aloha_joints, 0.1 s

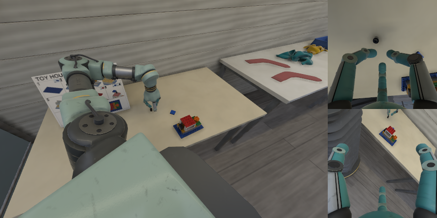R joints 47 58 -22 118 -89 100 -157, 385 -187 275, -4 82 -56, 100 3 -2, 142, tips 0 -82 147, 71 41 147, -71 41 147. L joints 67 87 -80 123 -130 94 15, 339 453 65, 6 4 -100, 99 10 7, 27, tips 0 19 146, 19 -11 146, -20 -12 146. Torso joints 283. Base. Camera 76 59 576, 44 49 -75, 75 -67 0
[1.177, 1.527, -1.400, 2.149, -2.272, 1.634, 0.264, 0.19, 0.000, 0.019, 0.146, 0.019, -0.011, 0.146, -0.020, -0.012, 0.146, 0.823, 1.017, -0.381, 2.059, -1.559, 1.740, -2.737, 1.00, 0.000, -0.082, 0.147, 0.071, 0.041, 0.147, -0.071, 0.041, 0.147, 0.283, 0.000, 0.000, 0.000]

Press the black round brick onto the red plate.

[1.150, 1.540, -1.408, 2.015, -2.177, 1.598, 0.182, 0.12, 0.000, 0.017, 0.144, 0.014, -0.008, 0.144, -0.016, -0.009, 0.144, 0.823, 1.017, -0.382, 2.057, -1.559, 1.741, -2.738, 1.00, 0.000, -0.082, 0.147, 0.071, 0.041, 0.147, -0.071, 0.041, 0.147, 0.283, 0.000, 0.000, 0.000]
